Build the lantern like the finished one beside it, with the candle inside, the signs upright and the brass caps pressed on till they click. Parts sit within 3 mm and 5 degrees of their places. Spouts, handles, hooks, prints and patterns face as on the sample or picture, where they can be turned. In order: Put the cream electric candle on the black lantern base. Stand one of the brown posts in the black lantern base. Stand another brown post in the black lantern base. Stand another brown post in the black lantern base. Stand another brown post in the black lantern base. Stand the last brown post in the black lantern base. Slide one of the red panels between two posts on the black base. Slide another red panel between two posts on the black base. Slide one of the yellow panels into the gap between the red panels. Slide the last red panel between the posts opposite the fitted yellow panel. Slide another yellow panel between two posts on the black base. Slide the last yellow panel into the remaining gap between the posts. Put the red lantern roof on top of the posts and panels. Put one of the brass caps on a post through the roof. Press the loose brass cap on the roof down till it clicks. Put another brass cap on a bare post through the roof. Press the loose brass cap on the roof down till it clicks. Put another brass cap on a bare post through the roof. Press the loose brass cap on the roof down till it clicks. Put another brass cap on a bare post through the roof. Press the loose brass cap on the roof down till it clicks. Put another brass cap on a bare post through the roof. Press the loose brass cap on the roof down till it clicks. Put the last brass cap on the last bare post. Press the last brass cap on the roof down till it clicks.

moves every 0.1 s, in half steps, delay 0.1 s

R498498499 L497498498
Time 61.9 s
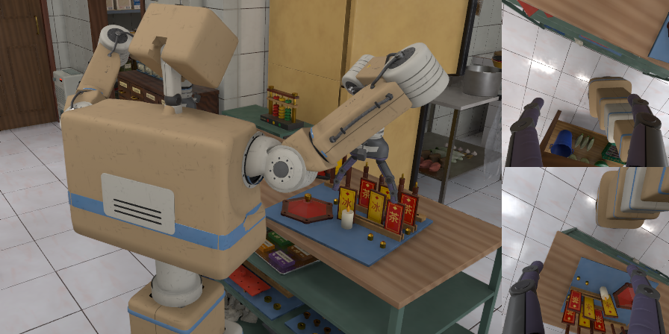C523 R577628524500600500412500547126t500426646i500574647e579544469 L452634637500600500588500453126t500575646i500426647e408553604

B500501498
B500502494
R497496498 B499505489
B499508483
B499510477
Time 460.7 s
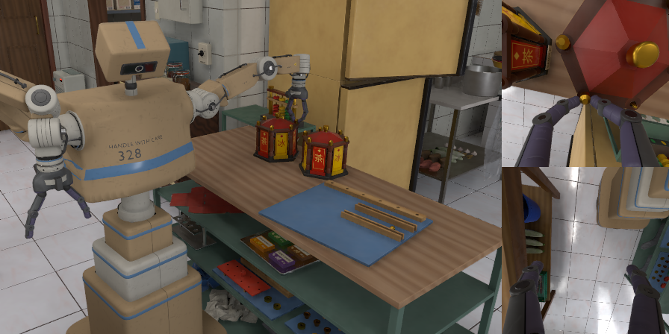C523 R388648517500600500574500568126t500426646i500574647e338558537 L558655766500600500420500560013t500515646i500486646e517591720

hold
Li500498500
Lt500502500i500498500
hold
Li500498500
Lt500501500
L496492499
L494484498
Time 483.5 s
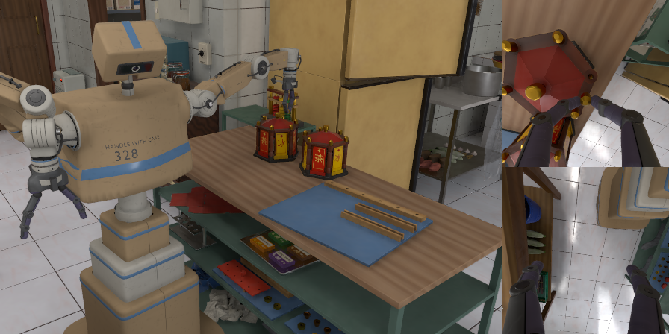C523 R385648517500600500574500568126t500426646i500574647e335558536 L549648778500600499545501589012t500515645i500487645e510590724

L497512508
L499502502
L497498501
hold
hold
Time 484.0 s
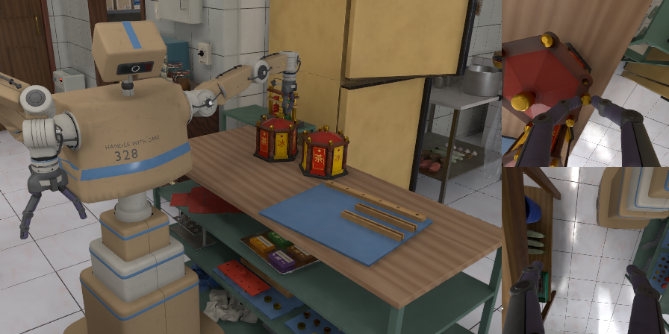C523 R385648516500600500574500568126t500426646i500574647e335558536 L549651779500600500546500589012t500516645i500487645e510594726

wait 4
L496496499
hold
hold
hold
L493498500
L488498504
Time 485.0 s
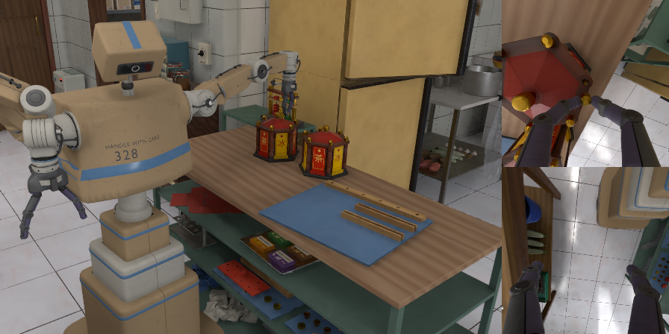C523 R385648516500600500574500568126t500426646i500574647e335558536 L549651779500600500546500589012t500516645i500487645e510594726

L480498508
L476498511
L480498508
L485498504
L491500503
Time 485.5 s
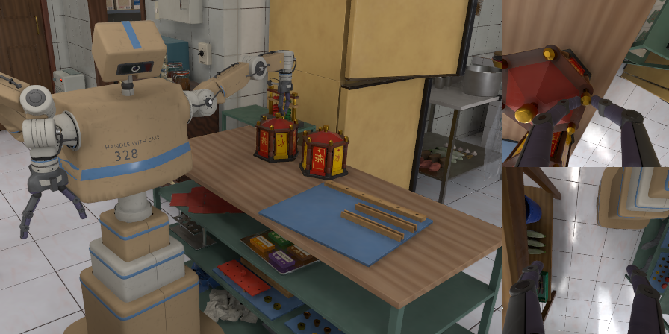C523 R385648516500600500574500568126t500426646i500574647e335558536 L545652781500600500546500589012t500516645i500487645e508591727

L494500501
L497502501
L497504501
L498510499500502500500
L497512498
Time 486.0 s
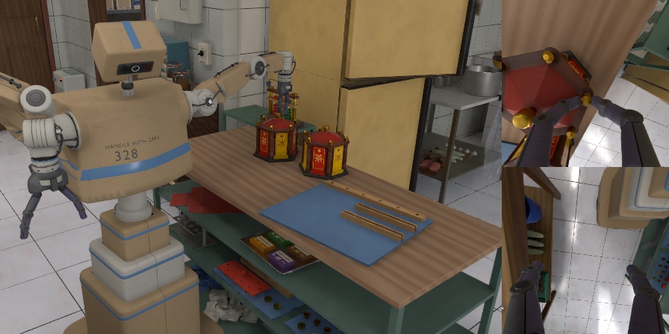C523 R385648516500600500574500568126t500426646i500574647e335558536 L544653782500600500546500589012t500516645i500487645e507591727

hold
L497500501
hold
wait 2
Lt500496499i500505498
Lt500501500i500501500
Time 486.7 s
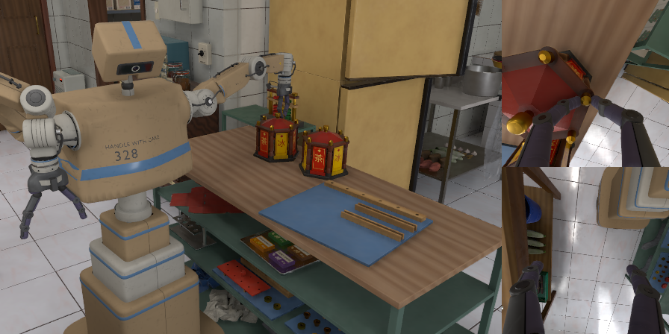C523 R385648516500600500574500568126t500426646i500574647e335558536 L544655781500600500547500588012t500516645i500487645e507592727

Lt500502500i500498500
Lt500502500i500498500
hold
Li500499500
Li500498500
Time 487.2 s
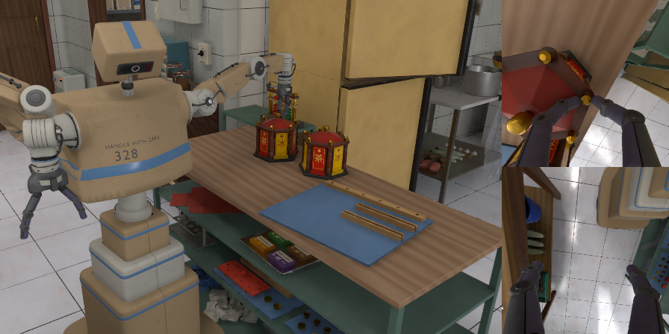C523 R385648516500600500574500568126t500426646i500574647e335558536 L544655781500600500547500588016t500518645i500485646e507592727

Lt500501500i500497500
L497492501i500497501
L497484501i500497501
L496476499t500501501
L494474501
L496480502
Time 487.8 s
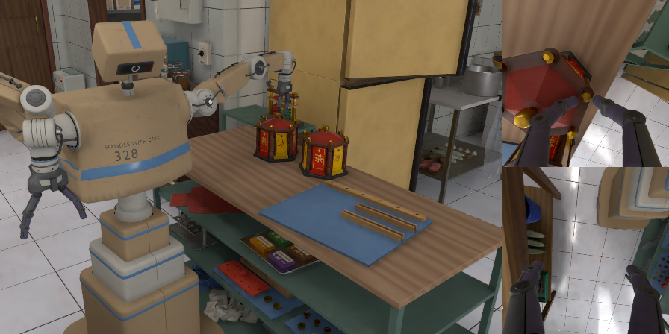C523 R385648516500600500574500568126t500426646i500574647e335558536 L544652781500600500547500588021t500519646i500481646e507591727

hold
hold
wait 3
Lt500494499i500505500
hold
L497500501t500494500
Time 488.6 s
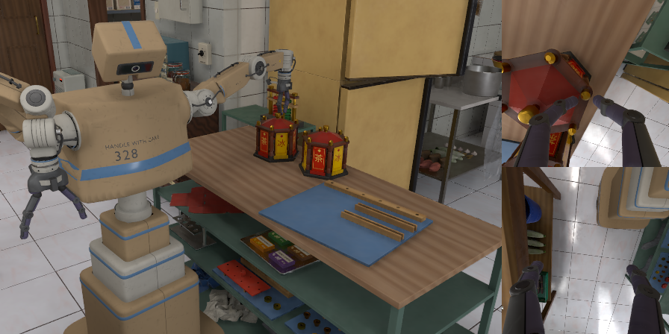C523 R385648516500600500574500568126t500426646i500574647e335558536 L544650782500600500547500588021t500519646i500481646e507591727

Lt500495500i500505500
Lt500496500i500505500
L497496498t500495500i500505500
Lt500495500i500505500
Lt500495500i500505500
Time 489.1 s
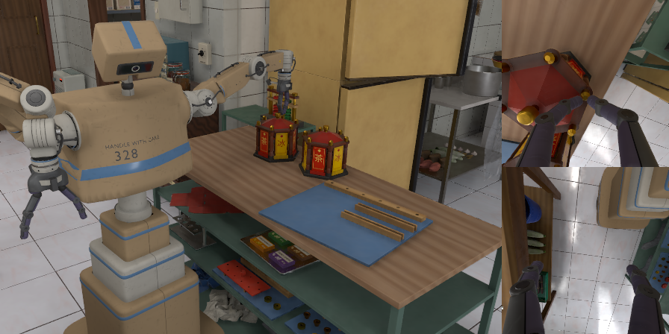C523 R385648516500600500574500568126t500426646i500574647e335558536 L544651782500600500547500588005t500510646i500489647e507591727

Lt500496500i500505500
L497498501t500497499i500505498
L497502501t500485492i500522488
L497508501t500480489i500529483
L497512501t500487494i500519491
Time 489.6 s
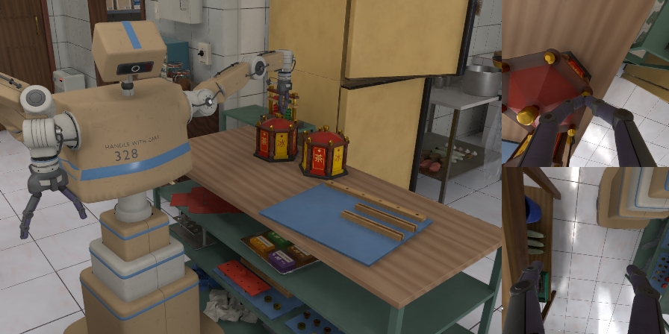C523 R385648516500600500574500568126t500426646i500574647e335558536 L544651782500600500547500588000t500506646i500494646e507591727

L497518498t500492497i500512495
L498524499t500495498i500508497
L500528500
L500530500
hold
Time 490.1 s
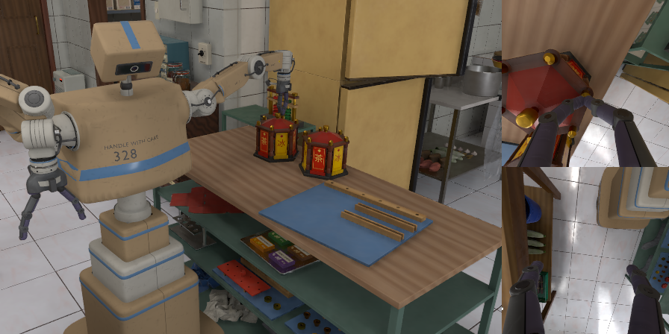C523 R385648516500600500574500568126t500426646i500574647e336558536 L544652782501600501547499588000t500505645i500493646e507591727

hold
hold
hold
L500512500t500497499i500507497
L500498500t500504500i500500499
Lt500512501i500492500
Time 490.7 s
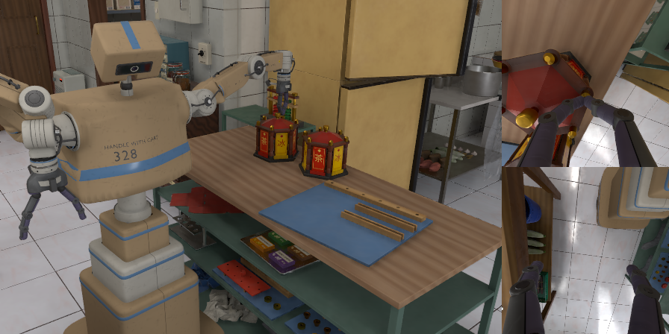C523 R385648516500600500574500568126t500426646i500574647e336558536 L544652782500600501547499588000t500505645i500493646e507591727

L499500502t500513501i500489500
L497504501t500513502i500490501
L497506501t500507501
L497508498t500502500
L497510498
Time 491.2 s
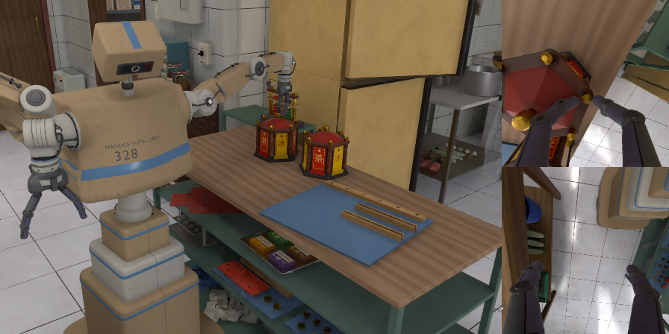C523 R385648516500600500574500568126t500426646i500574647e335558536 L544653782500600500547500588021t500520646i500482646e507592727

L497508501
L497506501
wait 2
R497498501 L497500501i500498501
hold
Lt500496500i500502501
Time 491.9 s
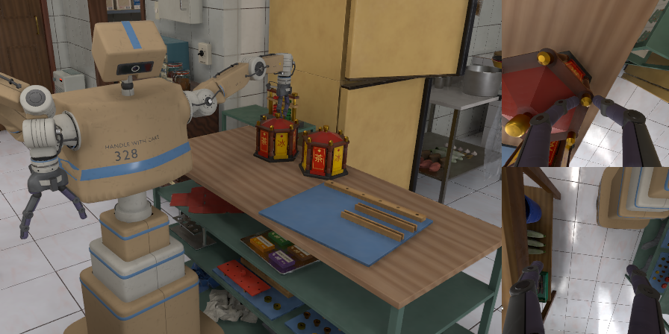C523 R385648516500600500574500568126t500426646i500574647e335558536 L544655782500600500547500588020t500519646i500483646e507592728

Lt500498500i500502500
hold
Lt500498499i500503499
hold
L498494499
L498490499
L497486501
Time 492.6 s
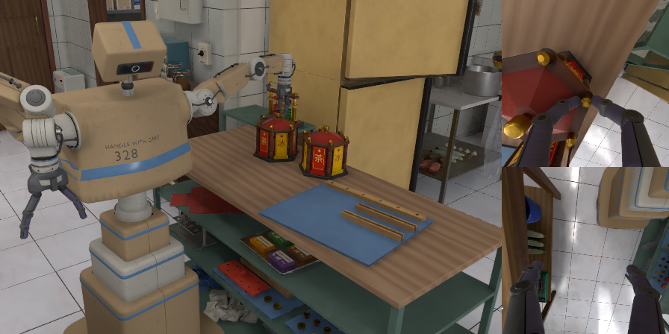C523 R385648516500600500574500568126t500426646i500574647e335558536 L544656782500600500547500588014t500517646i500486646e507592728

L496486499
L496490499
hold
L497496501
hold
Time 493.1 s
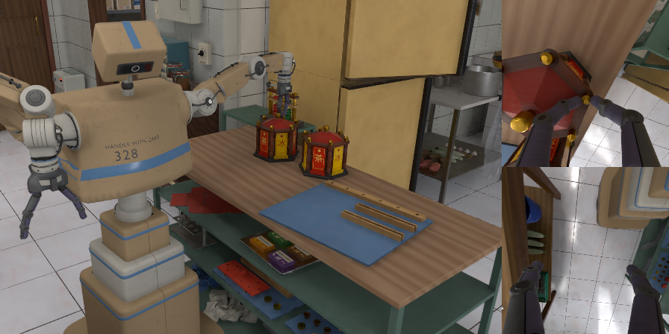C523 R385648516500600500574500568126t500426646i500574647e335558536 L544654782500600500547500588012t500516645i500487645e507591727

hold
L498482499
L504468493500496500500t500505501i500494501
L528466468500484500500t500515501i500483501
L554474440500472500500t500522501i500476501
L569478426500464500500t500518500i500480500
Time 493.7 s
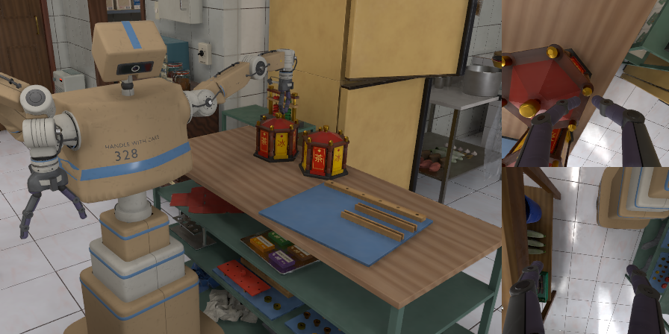C523 R385648517500600500574500568126t500426646i500574647e335558536 L547649779500600500542500591021t500521646i500482646e509590725

L569480421498462499500
L562480421498460499500
L552480419499460497500i500498500
L534480417498460496500
L516480415497462498500
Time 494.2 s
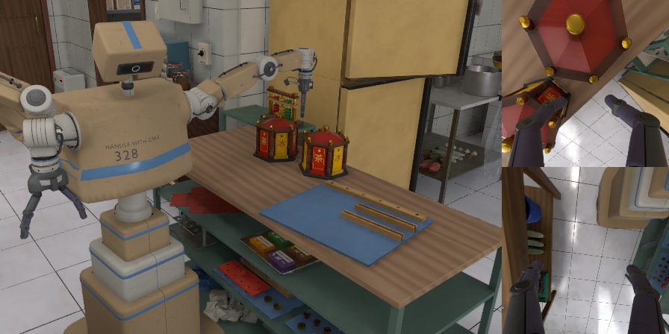C523 R385648516500600500574500568126t500426646i500574647e335558536 L565644758499600501508499600059t500539646i500463646e518587713

L496480416498462499500
L478480413498462499500
L458480412497462501500
L442480411499462502500e422434530
L433478412499464502500e413438533
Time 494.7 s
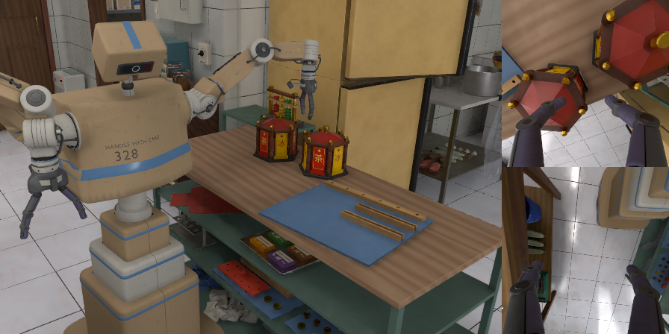C523 R385648516500600500574500568126t500426646i500574647e335558537 L564640735501600500472500596059t500539646i500462646e512572708

L436480419497466501500e427458526
L453488437497472501500e453478517
L471494461499482502500e474488507
L486496481499492502500e490494501
L494498494497498501500e497500501
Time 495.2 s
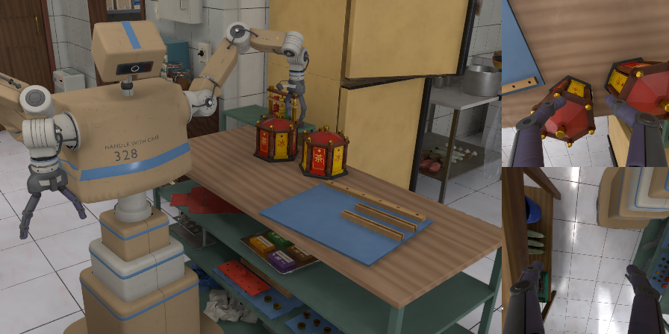C523 R385648516500600500574500568126t500426646i500574647e335558536 L551636717500600501447499585059t500539646i500462646e495561714

hold
hold
hold
hold
hold
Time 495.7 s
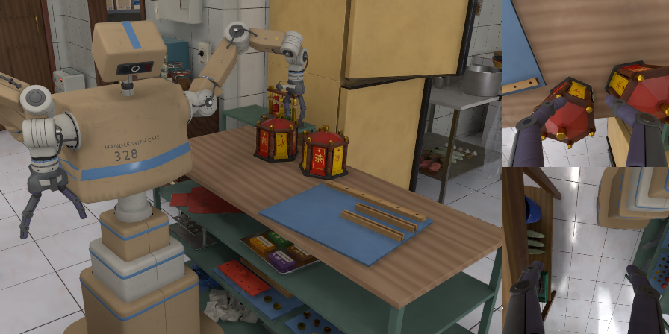C523 R385648516500600500574500568126t500426646i500574647e335558537 L550636716500600500447500585059t500539646i500462646e494561714

hold
hold
hold
hold
hold
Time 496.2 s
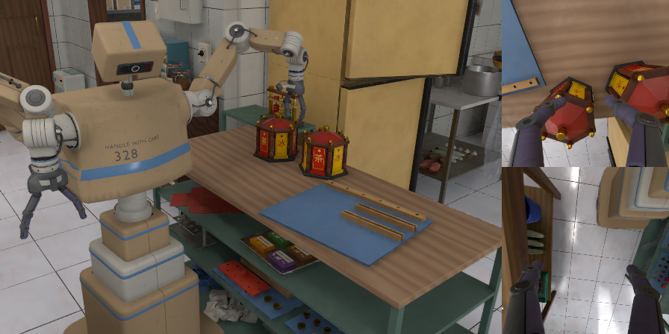C523 R385648516500600500574500568126t500426646i500574647e335558536 L550637716500600500447500585059t500539646i500462646e494561714

done
